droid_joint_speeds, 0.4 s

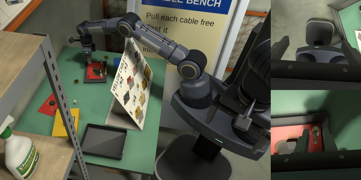R joints 75 54 -10 40 5 66 -36, 175 -802 51, -1 0 -100, -70 -71 0, 28. L joints -32 25 3 55 -19 111 29, 437 90 510, 0 0 -100, 0 -100 0, 110. Torso joints 577. Base. Camera 828 98 987, -52 -42 -74, -66 75 4

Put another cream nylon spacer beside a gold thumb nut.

[0.01, 0.03, 0.01, 0.00, 0.01, -0.04, -0.01, 0.75, 0.00, 0.00, 0.00, 0.00, 0.00, 0.00, 0.00, 0.00, 0.000, 0.000, 0.000, 0.000]
